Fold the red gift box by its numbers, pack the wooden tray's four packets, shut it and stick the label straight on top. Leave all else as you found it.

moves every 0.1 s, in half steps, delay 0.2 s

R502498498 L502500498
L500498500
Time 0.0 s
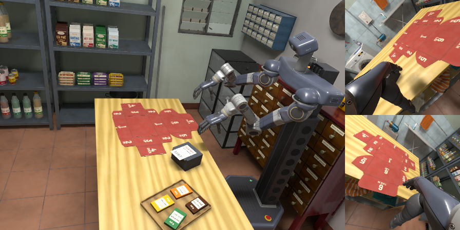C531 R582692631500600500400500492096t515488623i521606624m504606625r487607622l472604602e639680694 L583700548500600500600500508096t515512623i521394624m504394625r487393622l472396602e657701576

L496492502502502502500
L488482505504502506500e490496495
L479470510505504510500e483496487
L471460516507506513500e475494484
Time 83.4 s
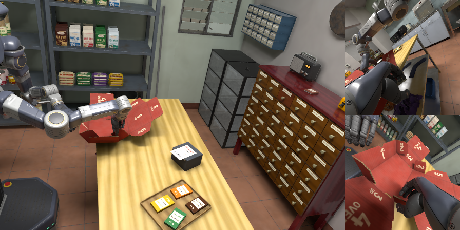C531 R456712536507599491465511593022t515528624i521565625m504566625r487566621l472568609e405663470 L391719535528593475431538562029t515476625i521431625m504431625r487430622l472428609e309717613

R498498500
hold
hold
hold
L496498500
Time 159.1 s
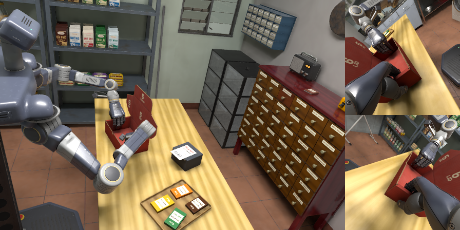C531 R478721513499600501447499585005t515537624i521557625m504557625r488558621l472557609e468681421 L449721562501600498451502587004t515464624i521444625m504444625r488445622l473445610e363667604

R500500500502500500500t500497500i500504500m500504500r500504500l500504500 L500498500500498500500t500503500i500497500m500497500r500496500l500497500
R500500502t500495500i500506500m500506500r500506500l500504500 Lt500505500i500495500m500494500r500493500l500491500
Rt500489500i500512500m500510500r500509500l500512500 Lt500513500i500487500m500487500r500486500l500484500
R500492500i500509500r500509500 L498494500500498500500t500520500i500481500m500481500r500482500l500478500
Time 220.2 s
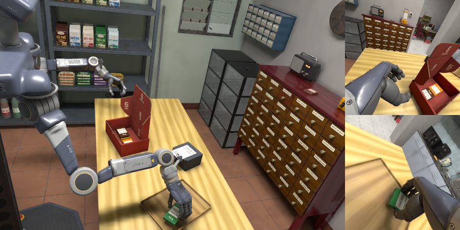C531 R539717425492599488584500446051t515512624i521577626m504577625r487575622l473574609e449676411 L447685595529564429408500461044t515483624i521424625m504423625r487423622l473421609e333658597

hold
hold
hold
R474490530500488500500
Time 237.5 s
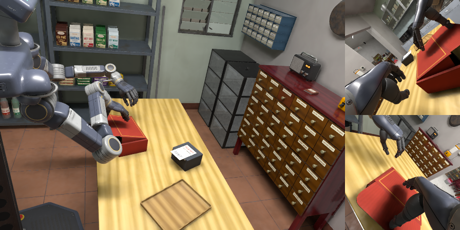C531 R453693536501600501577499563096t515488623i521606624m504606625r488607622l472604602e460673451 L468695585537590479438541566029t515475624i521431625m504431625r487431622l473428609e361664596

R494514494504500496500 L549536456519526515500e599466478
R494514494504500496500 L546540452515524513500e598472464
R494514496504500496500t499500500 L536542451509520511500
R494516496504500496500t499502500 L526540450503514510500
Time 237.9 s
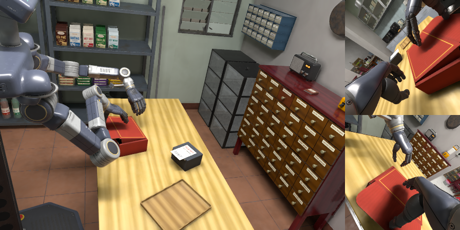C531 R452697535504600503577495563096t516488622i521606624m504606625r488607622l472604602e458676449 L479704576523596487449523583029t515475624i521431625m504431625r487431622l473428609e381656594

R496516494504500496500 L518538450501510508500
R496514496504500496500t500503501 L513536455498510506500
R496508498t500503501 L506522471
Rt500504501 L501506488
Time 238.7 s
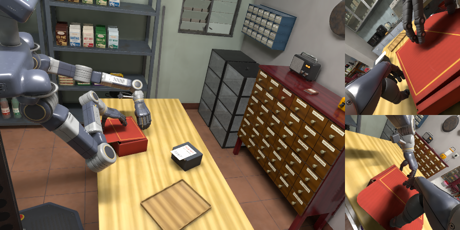C531 R451701534508600506577490563096t515490623i521606624m504606625r488607622l472604602e456678445 L486716562512598487461517590029t515475624i521431625m504431625r487431622l473428609e399655581

hold
hold
hold
hold
hold
hold
hold
Rt500501500
hold
hold
hold
hold
hold
Rt501500500
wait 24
R498504498502502498500 L496498494
R496508496504502496500 L493498492500502500500
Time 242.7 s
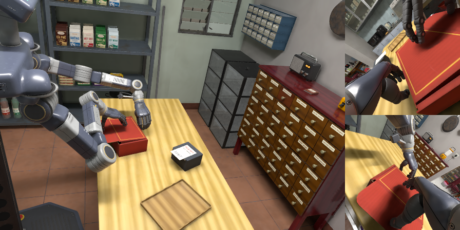C531 R451701534508600506577490563096t516491622i521606624m504606625r488607622l472604602e456678445 L486716562512598487460517590029t515475624i521431625m504431625r487431622l473428609e399655581

R494510494504502496500 L491498491
R496510494504502496500 L493498490500502500500
R498512496509502489500
R496512496513502483500e494508478 L498498496
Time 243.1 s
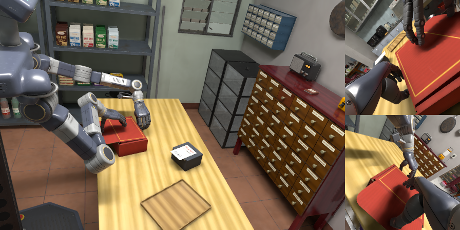C531 R451703534510599508577487562096t516492623i521606624m504606625r488607622l472604602e455680444 L485716561512598487461517591029t515475624i521431625m504431625r487431622l473428609e398655582

R496512494514500479500
R498514496516500479500
R500518498517500481500 Li500500501
R504522500516500479500t499501501
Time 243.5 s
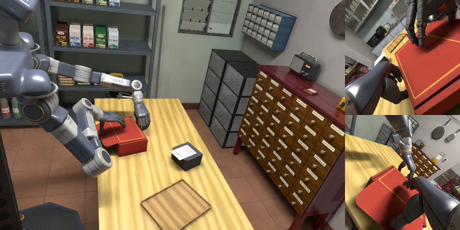C531 R451705533521597516576474560096t517491622i521606624m504606625r488607622l472604602e453681440 L485716560512598487462517591029t515475624i521431625m504431625r487431622l473428609e398656582

R508522501516500479500
R508522501515500481500
R489522493509500487500
R471518484
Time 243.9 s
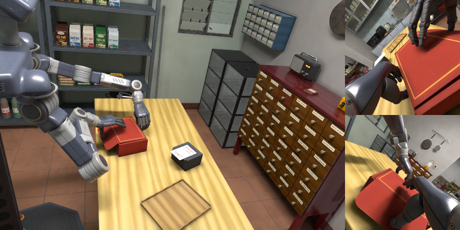C531 R452708534534590527571456556096t516491623i521606624m504606625r488607622l472604602e451682435 L485716560512598487462517591029t515475624i521431626m504431625r487431622l473428609e398656582

R471506484496500502500e496502502 Li500499499
R479494488491500511500e498502506
R485488493489500515500e497504508
R490488495489500515500
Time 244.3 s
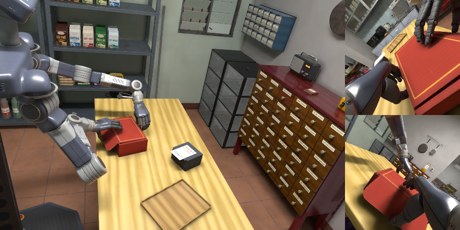C531 R448711532537588530569452554096t515493624i521606624m504606625r488607622l472604602e450683433 L485716560512598487462517591029t515475624i521431626m504431625r487431622l473428609e398656582

R492492497493500509500
R496496498t500497500 L496498498
Rm501499501
Rt500497500
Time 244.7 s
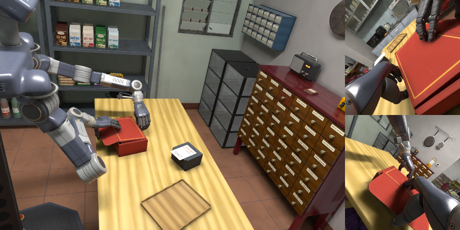C531 R446709530529593523573463558096t515492623i521607624m504607625r488607622l472604602e449684435 L485716560512598487462517591030t515475624i521430625m504431625r487431622l473428609e398656582

Li501500501
hold
hold
Rm500499500 L496498498i500501500
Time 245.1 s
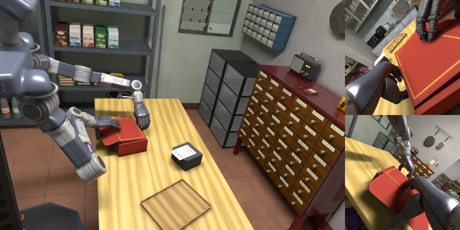C531 R446709530529593523573463558096t515488623i521606624m504607625r488607622l472604602e449684435 L485716560512598487462517591030t515475624i521430626m504431625r487431622l473428609e398656582

hold
Li500501500
Rm500499500
hold
Li500501499
hold
Li500501499
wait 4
Li501500501
hold
hold
hold
Rm500499501
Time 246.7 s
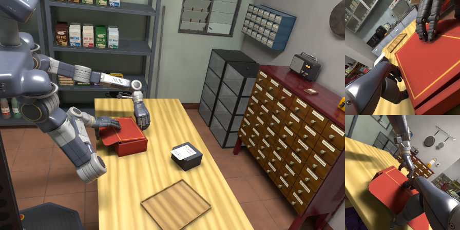C531 R446709530529593523573463558096t515488623i521606624m504606625r488607622l472604602e449684435 L485716560512598487462517591029t515475624i521431626m504431625r487431622l473428609e398656582

hold
hold
Rm500499500
Li500500499
hold
hold
hold
hold
Li499500500
Li499500501
hold
hold
Rm500499500 L498498498i501500500
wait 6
Rm500500499
hold
hold
hold
Rm500500501
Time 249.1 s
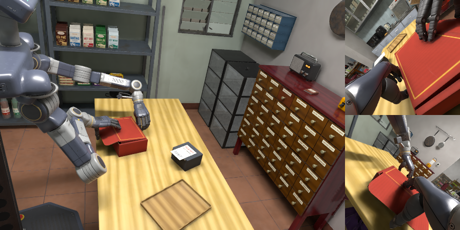C531 R446709530529593523573463558096t515488623i521606624m504607625r488607622l472604602e449684435 L485716560512598487462517591029t515475624i521431626m504431625r487431622l473428609e398656582

hold
Li500500499
R504496502498500502500 L496498496
R508494505494500506500 L494498496
R511492507495500508500 L494498496i501499500
R510490505m500499500
R512488503507500491500 L496498496500502500500i501499501
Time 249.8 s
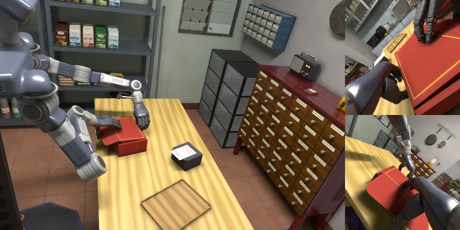C531 R447708531526594520574467558096t515487623i521606624m504607625r488607622l472604602e449684436 L485716560512598487461517591029t515475624i521431625m504431625r487431622l473428609e397656583

R512486503514500479500
R516486505515500481500t499506502
R521486508511500487500t499507502
R525484510504502496500t499509503m500501500
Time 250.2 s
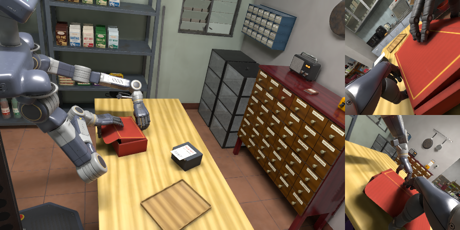C531 R449706532532591526571459557096t516483621i521606624m504606625r488607622l472604602e449684435 L485716560512598487461517591030t515475624i521431625m504431625r487431622l473428609e397656583

R527482512496502502500t498510503
R527482512492500507500t498511504
R527484512493500509500t498511503
R527486514491500513500t499510503
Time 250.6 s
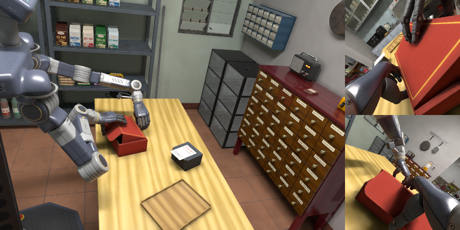C531 R454702535533591526571458556096t515484622i521606624m504607625r488607622l472604602e451683436 L485716560511598487461517591029t515475624i521431625m504431625r487431622l473428609e398656582

R529492516489500515500t499510503
R531498516485500517500i500498501
R533504517483500519500m500499500
R533508517484500521500t500505501i499496501 Li502500500
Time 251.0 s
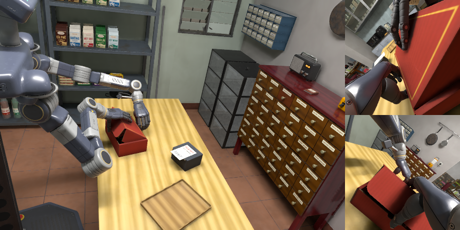C531 R459700538524595519575470559096t514490624i521608623m504608625r488607622l472604602e453681440 L485716560511598487461517591029t515475624i521431625m504431625r487431622l473428609e398656583

R529508516483500519500m500498501e524474530
R517504509489500513500t500503501i500495502m500498501e518480521
Re507492508
Rt500502500
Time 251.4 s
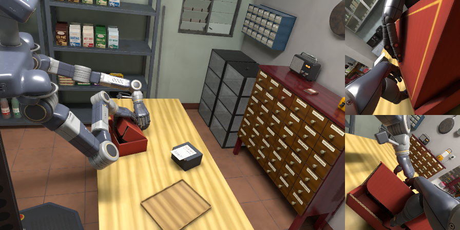C531 R465701541510599508578487562096t515491624i521607623m504607625r488607622l472604602e458677446 L485716560511598487461517591029t515475624i521431625m504431625r487431622l473428609e398656583

Li500499500
Rt500502500i500496501
Rm500499500
Rt500502501
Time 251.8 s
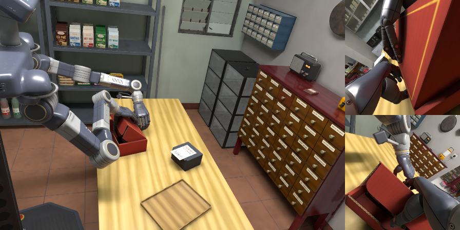C531 R465701541509599508578488562096t515490623i521606624m504606626r488607622l472604602e459676447 L485716560511598487461517591029t515475624i521431625m504431625r487431622l473428609e397656583

hold
hold
Rt500504501
Ri501496501
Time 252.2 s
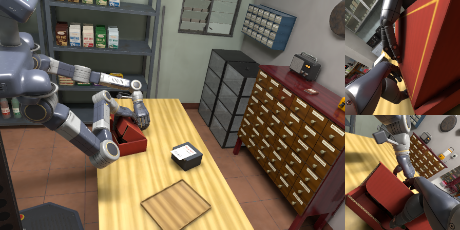C531 R465701541509599507578488562096t515488623i521606624m504606625r488607622l472604602e459676447 L485716560511598487462517591029t515475624i521431625m504431625r487431622l473428609e397656583

Rt500504501i501495501
Rt500504501i501494502
Ri500492502
Ri500491503
Rt499504501i500489503
Ri500487504m500501500
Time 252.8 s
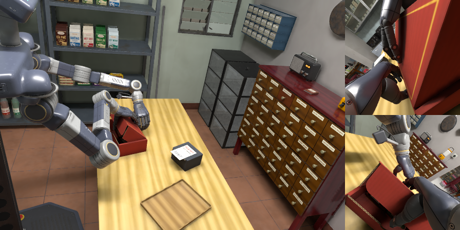C531 R466701541509599507578488562096t516489623i521605624m504606625r488607622l472604602e459676447 L485716560511598487462517591029t515475624i521431625m504431625r487431622l473428609e397656583

Rt499503500i500488503
Ri500487503
hold
R496504498498500502500
hold
